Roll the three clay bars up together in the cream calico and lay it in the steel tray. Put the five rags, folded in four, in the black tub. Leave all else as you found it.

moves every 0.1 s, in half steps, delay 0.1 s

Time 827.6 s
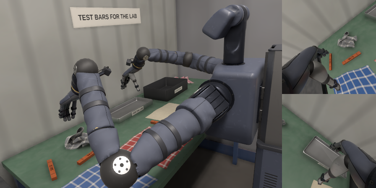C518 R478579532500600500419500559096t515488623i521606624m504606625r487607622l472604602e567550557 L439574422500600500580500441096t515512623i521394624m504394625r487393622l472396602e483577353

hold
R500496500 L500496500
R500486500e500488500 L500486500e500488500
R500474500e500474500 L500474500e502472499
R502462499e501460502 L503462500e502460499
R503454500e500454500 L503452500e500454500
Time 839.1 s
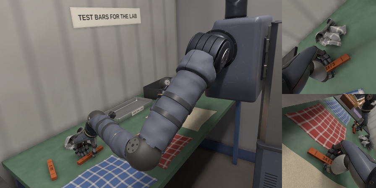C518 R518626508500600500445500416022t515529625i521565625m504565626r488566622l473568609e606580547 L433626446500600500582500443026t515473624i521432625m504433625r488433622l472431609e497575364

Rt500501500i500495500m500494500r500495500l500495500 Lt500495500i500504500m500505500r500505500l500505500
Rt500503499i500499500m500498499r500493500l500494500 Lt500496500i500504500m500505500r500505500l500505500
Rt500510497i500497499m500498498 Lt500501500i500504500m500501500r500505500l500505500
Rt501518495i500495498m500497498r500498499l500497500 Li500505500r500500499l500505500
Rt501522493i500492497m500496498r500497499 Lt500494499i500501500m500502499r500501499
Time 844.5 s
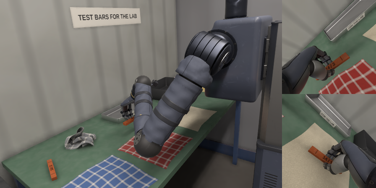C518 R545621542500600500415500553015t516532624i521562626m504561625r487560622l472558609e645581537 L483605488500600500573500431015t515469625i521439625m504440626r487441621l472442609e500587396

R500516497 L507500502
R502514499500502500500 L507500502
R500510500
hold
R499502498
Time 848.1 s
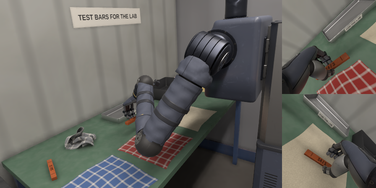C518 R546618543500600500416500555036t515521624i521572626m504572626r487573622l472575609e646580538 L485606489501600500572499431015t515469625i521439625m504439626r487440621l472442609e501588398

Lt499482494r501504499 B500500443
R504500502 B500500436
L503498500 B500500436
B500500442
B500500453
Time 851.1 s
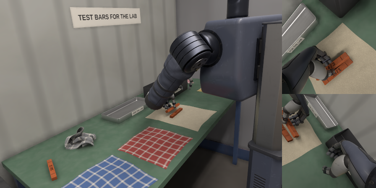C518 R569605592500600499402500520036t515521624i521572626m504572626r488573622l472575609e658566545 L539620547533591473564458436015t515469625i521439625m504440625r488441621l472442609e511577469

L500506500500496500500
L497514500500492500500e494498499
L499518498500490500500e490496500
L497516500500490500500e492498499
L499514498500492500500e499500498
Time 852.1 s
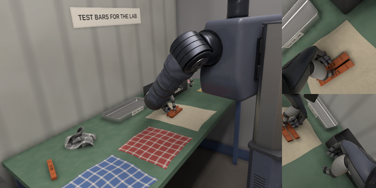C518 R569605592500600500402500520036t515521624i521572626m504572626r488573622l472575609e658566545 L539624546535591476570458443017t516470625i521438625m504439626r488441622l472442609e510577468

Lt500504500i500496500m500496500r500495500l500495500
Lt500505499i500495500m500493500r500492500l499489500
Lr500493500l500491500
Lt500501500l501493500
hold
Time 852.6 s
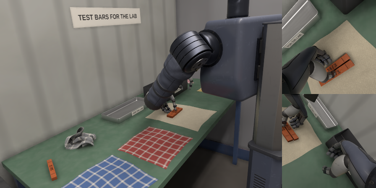C518 R569604592500600500402500520036t515521624i521572626m504572626r488573622l472575609e658566545 L539624546535591476570458443029t515476624i521432625m504432626r488432621l472431609e510577468

hold
hold
hold
L500498500
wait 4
L497484500501500504500
L493468498502502509500
L489460496504502512500
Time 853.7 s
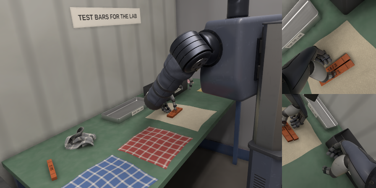C518 R569605592500600500402500520036t515521624i521572626m504572626r488573622l472575609e658566545 L539623547534591477571459443030t515476625i521431625m504431626r488430622l473428609e510577468

L488462494504500512500t500503500i500496501m500497500r500497500l500497500
L484466489504498512500t500505500i500494501m500495500r500495500l500495500
L478472484507496512500i500495500
L470478473508496511500
L462478463508494511500e459502468
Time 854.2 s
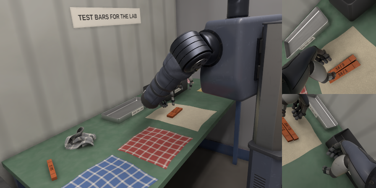C518 R569605592500600500402500520036t515521624i521572626m504572626r488573622l472575609e658566545 L534614544524595481575470442039t515480625i521426626m504426626r487426622l473424609e506575467

L455478454508494511500e444490465
L449480448508492511500e439486458
L444482442507490512500e446494451
L443484438507490512500e452500443
L440484433506490511500e455498436
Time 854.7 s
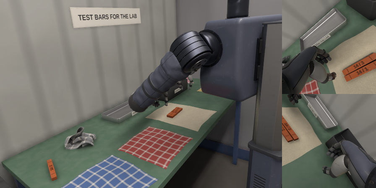C518 R569605592500600500402500520036t515521624i521572626m504572626r488573622l472575609e658566545 L521608532514599491582484445040t515481625i521425625m504426626r487425622l473423609e492574456

L436484431506488511500e454496432
L433488430506488511500e457494430
L433490430504488509500e459490426
L434490432503488508500e464486425
L435492434503488508500e469484426
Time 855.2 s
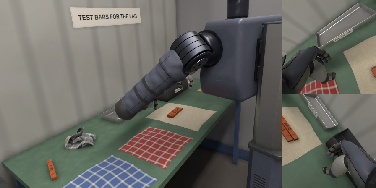C518 R569604592500600500402500520036t515521624i521572626m504572626r488573622l472575609e658566545 L503604514504600498588495454040t515481625i521425625m504426626r487425622l473423609e480573437

R500500500 L438494437502488506500e472480429
L440498440501486504500e474478432
L442500443500486503500
L442500446500486500500
L443500448499486498500
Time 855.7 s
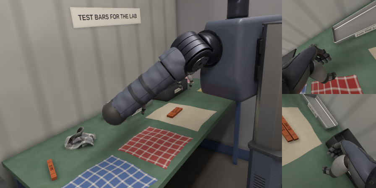C518 R569605592500600500402500520036t515521624i521572626m504572626r488573622l472575609e658566545 L486603497500600500594501465040t515481625i521425625m504426626r487425622l473423609e472567418

L442500446500486500500
L441500444500484500500
L440500443498482501500e488458441
L442500443498482501500
L441500444500482500500
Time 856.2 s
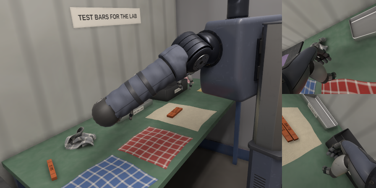C518 R569604592500600500402500520036t515521624i521572626m504572626r488573622l472575609e658566545 L470603482500600500598500479040t515481625i521425625m504426626r487425622l473423609e468559400

L440502443500482500500
L440500443500482500500
L441500444500482500500
L441500444500480500500
L441500444500480500500
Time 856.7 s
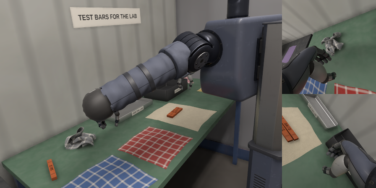C518 R569604592500600500402500520036t515521624i521572626m504572626r488573622l472575609e658566545 L454603467500600500600500495040t515481625i521425625m504426626r487425622l473423609e468547386

L439502446498480501500
L440502447498480501500
L442502449500482500500
L443502450500482500500
L444502452500480500500
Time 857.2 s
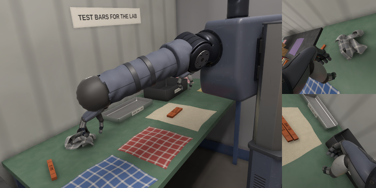C518 R569604592500600500402500520036t515521624i521572626m504572626r488573622l472575609e658566545 L438604453500600500599500514040t515481625i521425625m504426626r487425622l473423609e468535378

L445502454500482500500
L444502455500482500500
L446502458501482502500
L447502460500484503500
L448502461498484501500
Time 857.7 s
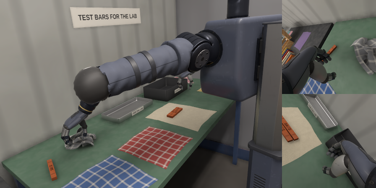C518 R569604592500600500402500520036t515521624i521572626m504572626r488573622l472575609e658566545 L422605440500600500595500531040t515481625i521425625m504426626r487425622l473423609e469530375

L449506466500486500500
L449514468500486500500
L447524470500486500500
L444536472500486500500
L446544475498486501500
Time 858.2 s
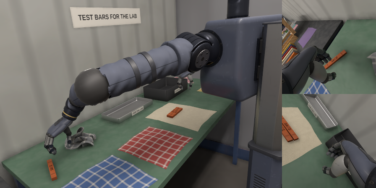C518 R569604592500600500402500520036t515521624i521572626m504572626r488573622l472575609e658566545 L408608431500600500590500544040t515481625i521425625m504426626r487425622l473423609e469532376

L456540481498488501500
L465532486501492502500
L481518492
hold
L500500500498500501500
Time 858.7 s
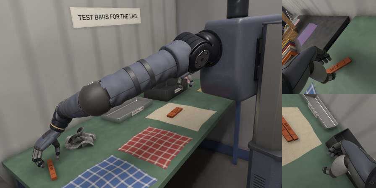C518 R569604592500600500402500520036t515521624i521572626m504572626r488573622l472575609e658566545 L397617426500600500586499551040t515481625i521425625m504426626r487425622l473423609e468541381

hold
hold
hold
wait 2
L500498500
hold
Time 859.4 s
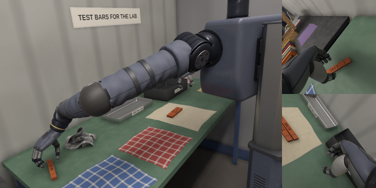C518 R569604592500600500402500520036t515521624i521572626m504572626r488573622l472575609e658566545 L397617426500600500586500551040t515481625i521425625m504426626r487425622l473423609e468541381

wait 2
L500506497
L501514494
L500522493500498500500
L498524494
L499524496
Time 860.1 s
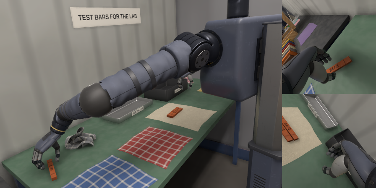C518 R569604592500600500402500520036t515521624i521572626m504572626r488573622l472575609e658566545 L397620425500600500586500552040t515481625i521425625m504426626r487425622l473423609e468542381

L500524497
L502522499
L500516500
L500508500
hold
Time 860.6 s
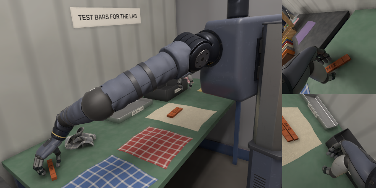C518 R569604592500600500402500520036t515521624i521572626m504572626r488573622l472575609e658566545 L397626425500600500585500552040t515481625i521425625m504426626r487425622l473423609e469546383

hold
Lt500493500i500504500m500505500r500504500l500504500
Li500505500m500506500r500505500
Lt500493500i500505500m500506500r500505500l500505500
Lt500494500i500505500m500506500r500505500l500505500
Lt500495500i500505500m500506500r500505500l500505500
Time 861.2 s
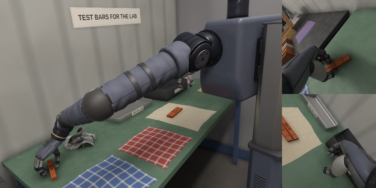C518 R569604592500600500402500520036t515521624i521572626m504572626r488573622l472575609e658566545 L397626425500600500585500552028t515474625i521430625m504431626r488430622l473427609e469546383

Lt499495500i500505500m500506500r500505500l500505500
Lt499494500i500505500m500506500r500505500l500505500
Lt500499499i500505500m500501499r500505500l500505500
Li500505500r500505500l500505500
Lt500493498i500502499m501503499r500507500l500507500
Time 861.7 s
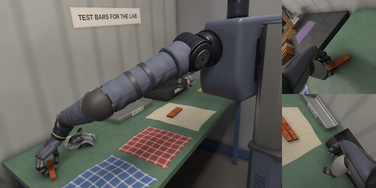C518 R569604592500600500402500520036t515521624i521572626m504572626r488573622l472575609e658566545 L397626425500600500585500552017t515470625i521437626m504438626r487437622l472436609e469546383

Lt501485496i500503498m501505499r500501500l500505500
Lt501478494i500506498m500506499r500502499
Lt501478493i499509497m500506498r500503499
Lt500480494
Lt500481494i499510497m500507497
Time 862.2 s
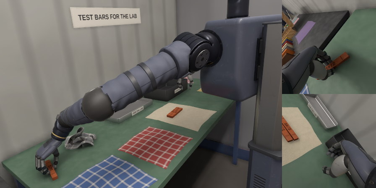C518 R569604592500600500402500520036t515521624i521572626m504572626r488573622l472575609e658566545 L397626425500600500585500552015t516468625i521437626m504438626r487440622l472442609e469546383

Li500510497
hold
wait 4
Lt499481494r501504498
hold
hold
